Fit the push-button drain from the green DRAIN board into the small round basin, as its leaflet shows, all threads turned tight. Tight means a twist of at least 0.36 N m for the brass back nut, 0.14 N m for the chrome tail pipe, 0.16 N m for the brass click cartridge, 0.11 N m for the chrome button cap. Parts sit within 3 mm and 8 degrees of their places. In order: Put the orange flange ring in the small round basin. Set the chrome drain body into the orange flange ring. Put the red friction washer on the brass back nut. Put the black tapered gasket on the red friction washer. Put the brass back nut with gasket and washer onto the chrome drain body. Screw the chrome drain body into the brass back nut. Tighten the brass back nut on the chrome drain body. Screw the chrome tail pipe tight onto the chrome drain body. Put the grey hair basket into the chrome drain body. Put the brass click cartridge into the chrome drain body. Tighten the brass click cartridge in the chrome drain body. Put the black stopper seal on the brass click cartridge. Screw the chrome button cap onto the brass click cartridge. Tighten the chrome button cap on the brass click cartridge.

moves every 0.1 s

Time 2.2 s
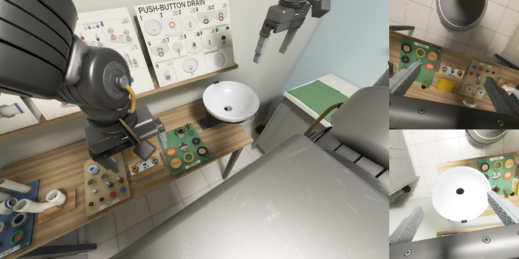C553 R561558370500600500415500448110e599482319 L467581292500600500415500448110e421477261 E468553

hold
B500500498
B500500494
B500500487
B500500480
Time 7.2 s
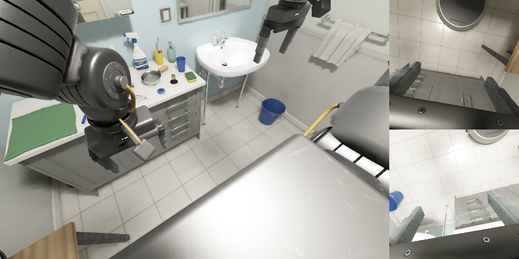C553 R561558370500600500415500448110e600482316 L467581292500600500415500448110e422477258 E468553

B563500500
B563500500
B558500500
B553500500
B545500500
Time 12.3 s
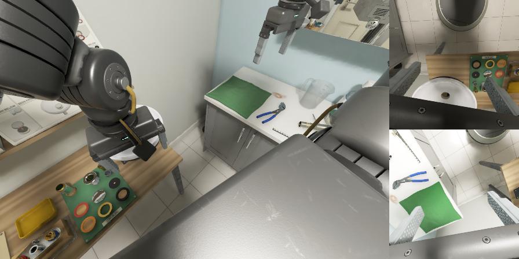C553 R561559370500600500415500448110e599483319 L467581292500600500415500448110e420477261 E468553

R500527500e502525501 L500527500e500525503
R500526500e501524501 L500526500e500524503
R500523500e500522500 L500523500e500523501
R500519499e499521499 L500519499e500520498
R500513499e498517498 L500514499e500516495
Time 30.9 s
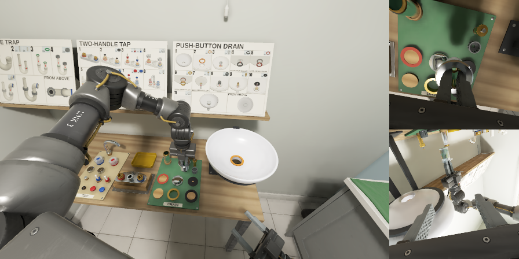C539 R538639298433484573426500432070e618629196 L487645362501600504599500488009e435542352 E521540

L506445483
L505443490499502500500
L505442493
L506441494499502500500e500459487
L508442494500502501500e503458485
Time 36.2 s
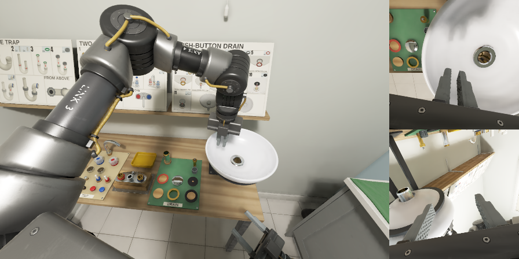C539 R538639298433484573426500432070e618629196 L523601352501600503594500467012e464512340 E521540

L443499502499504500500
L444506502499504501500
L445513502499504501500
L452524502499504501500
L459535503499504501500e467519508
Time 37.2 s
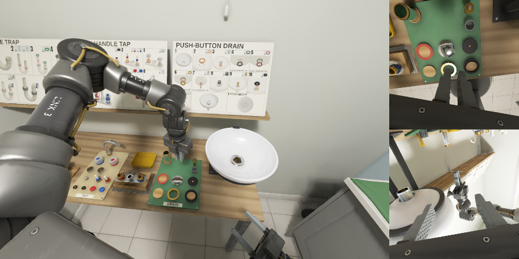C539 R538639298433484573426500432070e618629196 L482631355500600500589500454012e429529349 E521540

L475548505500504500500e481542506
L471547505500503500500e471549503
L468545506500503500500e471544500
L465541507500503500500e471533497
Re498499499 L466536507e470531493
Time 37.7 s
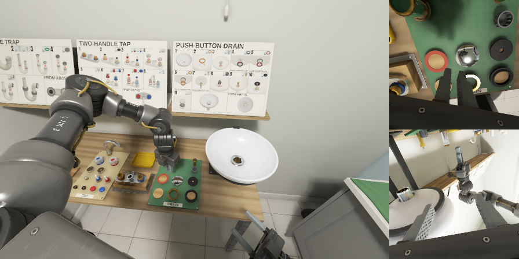C539 R538640298433484573426500432070e618629196 L467655358500600499586500449012e418551350 E521540

L471530505501502500500e475527493
L478522504
L488510503
hold
hold
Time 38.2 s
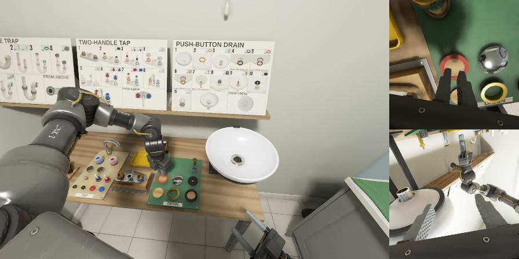C539 R538638298433484573426500433070e618629196 L458663360500600500585500447012e410557348 E521540

L500500500
hold
L500504500
L500511498
L500517497
L499519497
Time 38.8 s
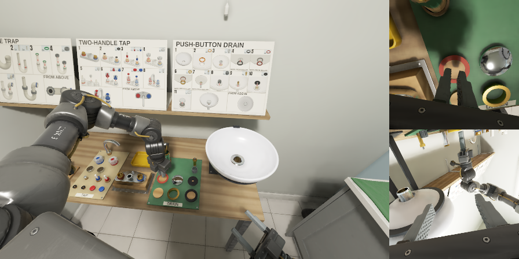C539 R538638298433484573426500433070e618629196 L458667359500600500585500447012e410560348 E521540

L499516498
L500512499
L501507499
hold
L500501500500500500509
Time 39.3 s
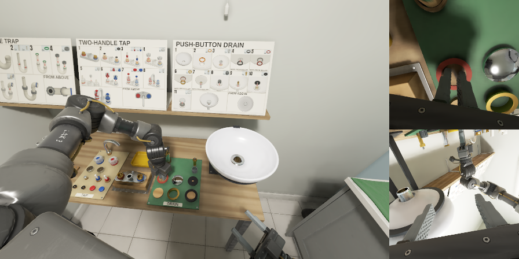C539 R538638298433484573426500432070e618629196 L457672359500600500585500447012e411564348 E521540

hold
hold
hold
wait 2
L500493499
L501485497
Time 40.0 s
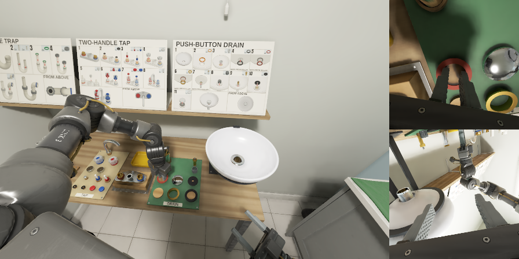C539 R538638298433484573426500432070e618629196 L457670359500600500585500447018e411563348 E521540

L506481488500498500500
L511484475500496500500
L516491464500495500500
L517498459500495500500e514503504
L516501463499495500500e517503505
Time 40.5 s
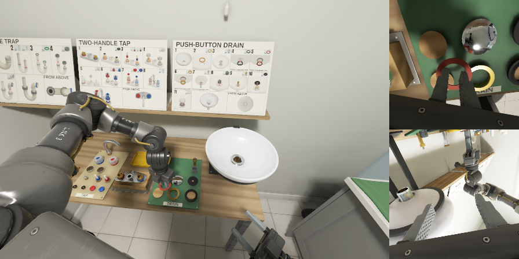C539 R538638298433484573426500432070e618629196 L463665346500600501588500453018e413561349 E521540

L512500472499496500500
L507500484
L502500494500499500500
hold
hold
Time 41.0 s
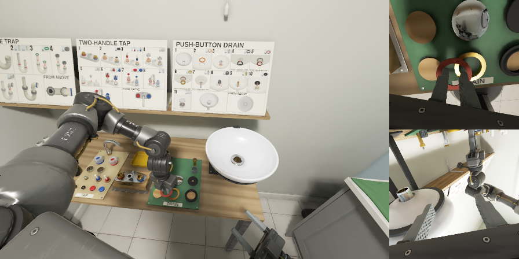C539 R538638298433484573426500432070e618629196 L466666338500600500590500456018e417562350 E521540

hold
L508502499
L515505499
L519508498
L517509498
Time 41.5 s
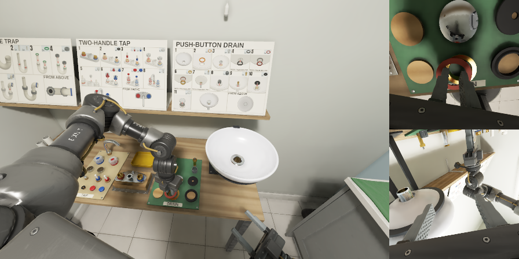C539 R538638298433484573426500433070e618629196 L472668337500600500590500456018e422564351 E521540

L511509499
L505508500
L501505500
hold
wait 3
L500500500500500500493
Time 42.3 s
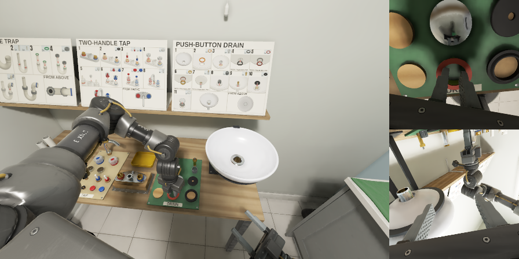C539 R538638298433484573426500432070e618629196 L474670337500600500590500456018e426567351 E521540

hold
hold
hold
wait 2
L500495500
L501487500
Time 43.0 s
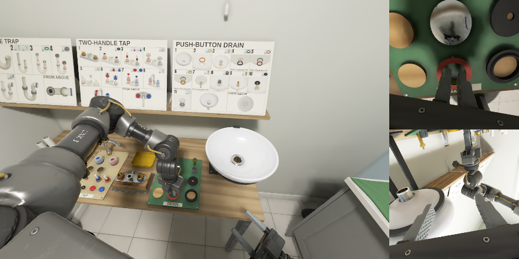C539 R538638298433484573426500432070e618629196 L474669337500600500590500456011e426566351 E521540

L509483500
L522484499
L534488499
L541492499
L539496499e539496502
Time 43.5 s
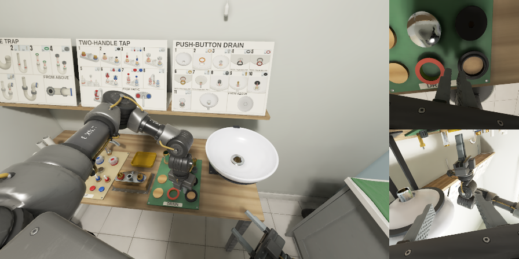C539 R538638298433484573426500433070e618629196 L488663337500600500590500456011e437562353 E521540

L531498499
L520498499
hold
hold
hold
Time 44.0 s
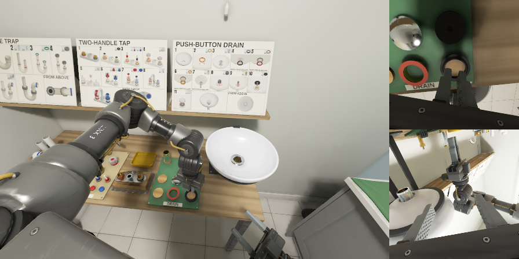C539 R538638298433484573426500432070e618629196 L496662336500600500590500456011e446561353 E521540

L500508498
L501515496
L501519496
L500518498
L500515499
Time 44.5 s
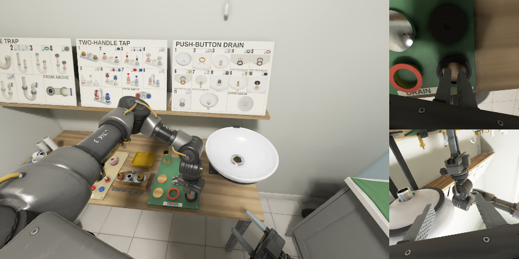C539 R538638298433484573426500432070e618629196 L496670335500600500590500456011e447567352 E521540

L500511500500500499508
L500505500
L499502499500499500500
hold
hold
L500500500
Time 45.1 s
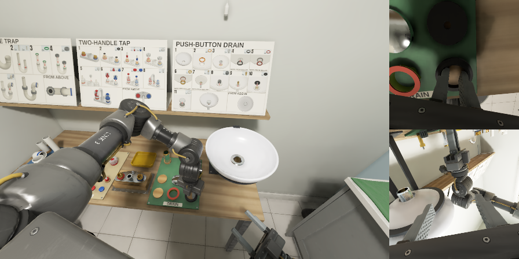C539 R538638298433484573426500432070e618629196 L496672335500600500590500457018e447569352 E521540

hold
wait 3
L500491500
L497483500
L484481501
L472485502
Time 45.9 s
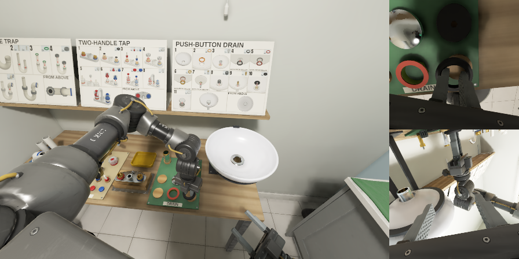C539 R538638298433484573426500432070e618629196 L491666335500600500590500457017e444565353 E521540

L466491503
L470497503500501500500
L482500501
Le496497500
hold
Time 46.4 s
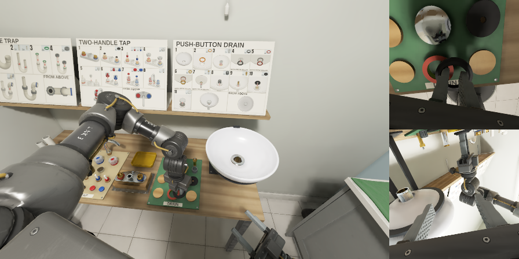C539 R538638298433484573426500432070e618629196 L482664336500600500590500456017e433563353 E521540

hold
hold
L491503502
L484505502
L480507502
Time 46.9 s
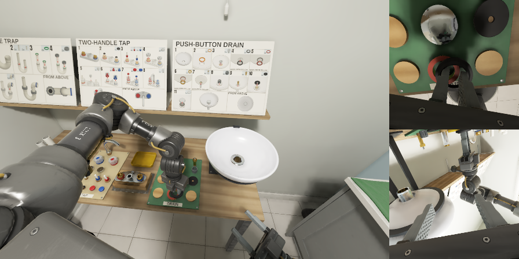C539 R538638298433484573426500432070e618629196 L478666337500600500590500456018e430563352 E521540

L482508502
L488509501
L495508501
L500505500
L501502500500501500500
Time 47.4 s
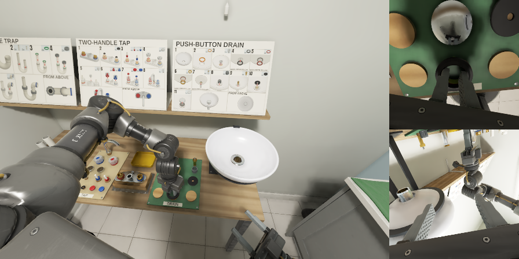C539 R538638298433484573426500432070e618629196 L474669337500600500590500456018e425566351 E521540

hold
hold
hold
L500500500500500500494
hold
hold
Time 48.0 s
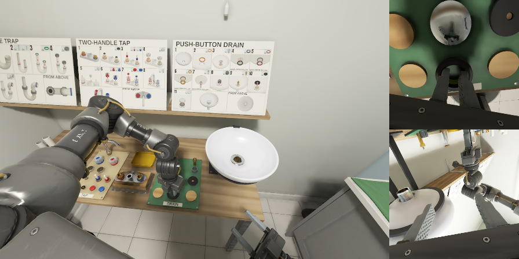C539 R538638298433484573426500432070e618629196 L474669337500600500589500455011e425566351 E521540

hold
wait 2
L500501500
L500504500
L500506500500499500500
L500507499
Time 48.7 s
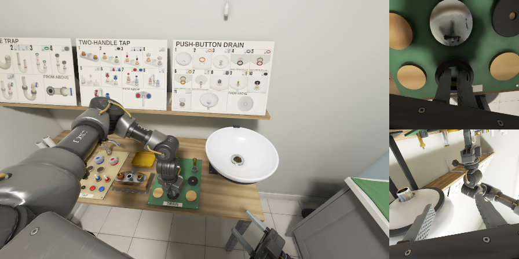C539 R538638298433484573426500432070e618629196 L474671337500600500590500456012e425567351 E521540

L500505499
hold
L500500500500501500508
L500500500500500500500
hold
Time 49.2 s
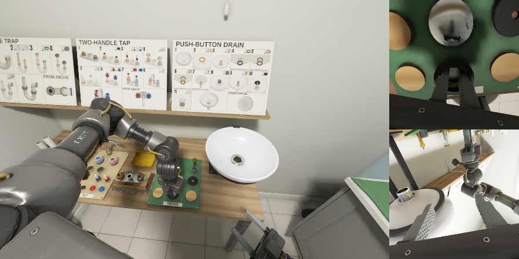C539 R538638298433484573426500432070e618629196 L474672337500600500590500456018e425568351 E521540

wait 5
L500500499
hold
hold
hold
R489500506500498500503 L500492500
R478500512500495500500 L500482500
R467501518500493500500 L501469500
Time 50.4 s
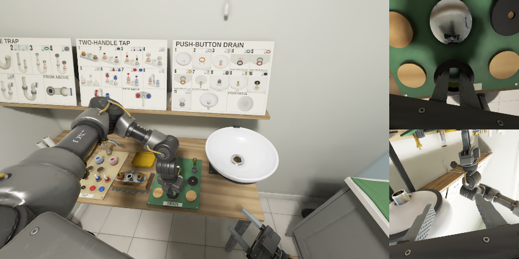C539 R534638300431484571428500430071e616631199 L474669337500600500590500456017e425566351 E521540

R462502522500492500500 L501461499e500469502
R458501524500491500500 L507454495
R457500524500490500500 L513451489
R457501524500490500500 L521455483
R457501524499491500500 L525463480
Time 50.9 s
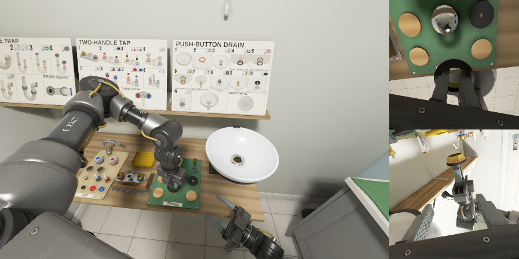C539 R513639312421483559441500420073e605638220 L479646333501600500590499456017e429549352 E521540

R460501522499492500500 L523473481
R463501520500492499500 L518480485
R469501517500493499500 L510489491
R476500513500495499500
R487500507
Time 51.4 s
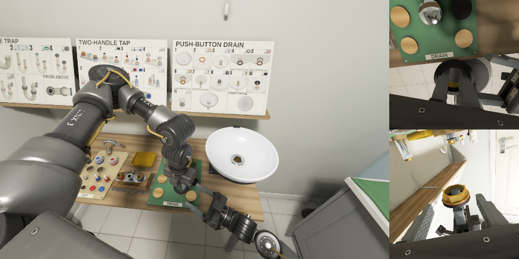C539 R495639322414484548451500413073e594640238 L487638326500600500590500456017e439543353 E521540

R496500502500499500500
hold
hold
hold
R498500501
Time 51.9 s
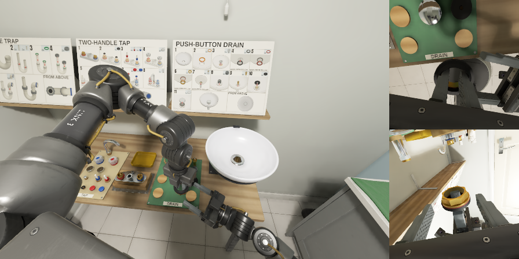C539 R494639322413484547452500412073e593640239 L487638326500600500590500456017e438543353 E521540

R491500505
R483500509
R478500511
R478500511
R482500509
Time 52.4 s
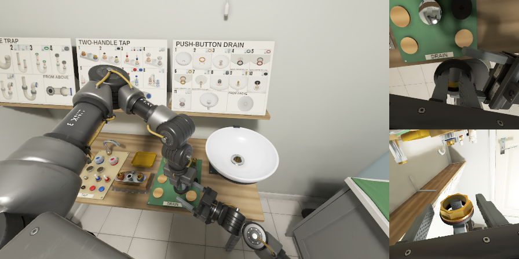C539 R486639327413483547452500412073e586640244 L487638326500600500590500456017e438543353 E521540

R488500506e492498510
R494500503
hold
hold
R500500499500500500471
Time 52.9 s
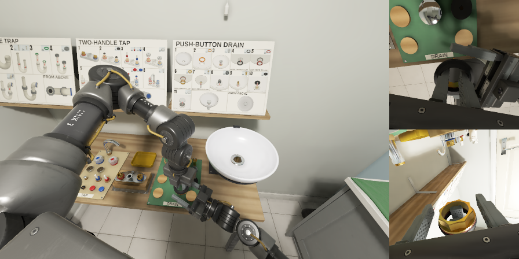C539 R483639328413484547452500412073e583640247 L487638326500600500590500456017e438543353 E521540

hold
hold
hold
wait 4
L500499500500500500495
hold
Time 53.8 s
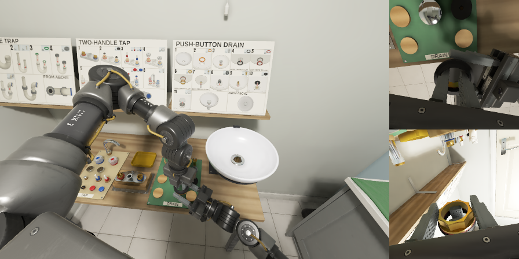C539 R483639328413484547452500412054e584640247 L487638326500600500590500456017e438543353 E521540

L500499500500500500495
R500499500
L500496499500498500500
L500489500500495500500
L500479500500492500500e499479496
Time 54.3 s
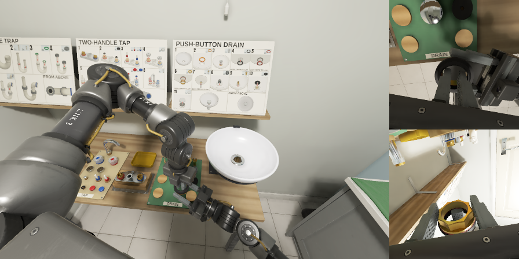C539 R483639328413484547452500412054e584640247 L487637326500600500591500458012e438541352 E521540

L501470500500488500500
L503464501500485500500
L507459504500482501500
R502500500500501500500 L513456507500481501494
R506500501500504500500 L519458509500480500500e506465489
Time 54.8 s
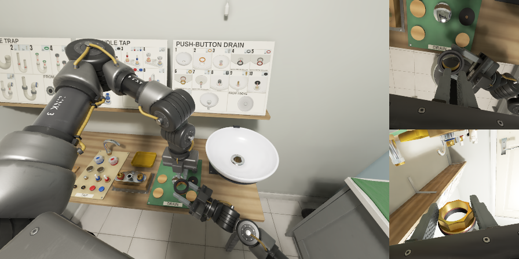C539 R483639328414484547452500412054e584640247 L489619328500600500598500482012e437525349 E521540

R510500502499507500500 L525462511500480500500e513462486
R514500503500509500500 L529468512500480500500e520467486
R518501505500512500500 L535475514500480500500
R522501506500515500500 L540481516500480500500
R525502506500517500500 L543487517500480500500
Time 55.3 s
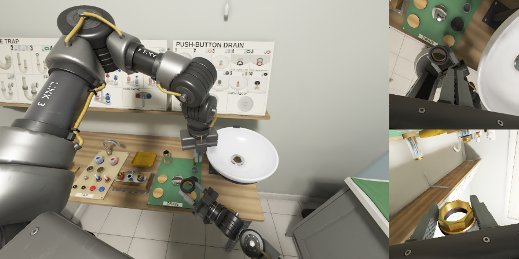C539 R490640330424484563437500423054e584643238 L505602335500600500598500521003e448512343 E521540

R528501506500518500500 L543491517500480500500
R529501506500519500500 L544496517500480500500e540501493
R530501506500520500500 L544501517500481500500e542497488
R530502506500521500500 L545505517501480500500e545501487
R530501505500520500500 L544507517501480500500
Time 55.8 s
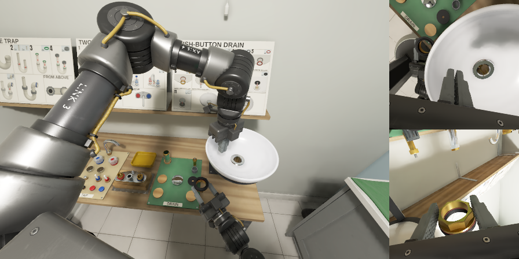C539 R505641334449484584415500448054e579647224 L528600344499600499584501554003e469512338 E521540

R530502505500520500500 L543512516501480499500
R531501505500520500500 L538516515501480499500
R530502504500520500500 L529524512501480500500
R530501503501520500500 L518535507500481500500
R529502500501520500500 L508540503500484500500
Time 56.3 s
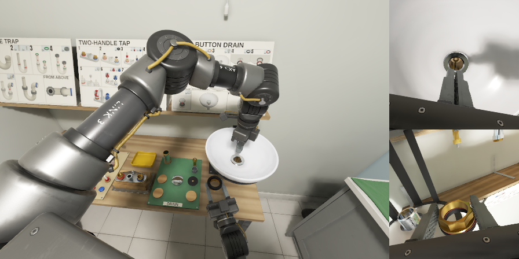C539 R521642336480484597402500480054e568649215 L545610350499600499560501580003e487524335 E521540

R529502499500520500500 L502540501501488499500
R527502496500520501500 L500532501501493499500
R526502494500518500500 L499523500
R523502493500516500500 L500513499500499500514
R520502493500514500500 L500506499500501500500
